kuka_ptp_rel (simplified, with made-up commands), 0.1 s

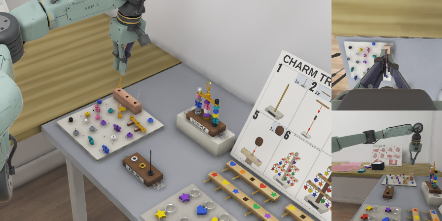R joints -45 102 89 70 -95 -102 -99, 822 141 123, -6 14 -99, 96 -25 -10, 1. Torso joints 612. Base. Camera -168 -657 935, 67 43 -61, 56 -83 2

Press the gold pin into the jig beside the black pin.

PTP_REL {A1 -0.75, A2 0.88, A3 -1.23, A4 2.27, A5 -1.14, A6 -0.80, A7 -1.81}
GRIP(0.0)
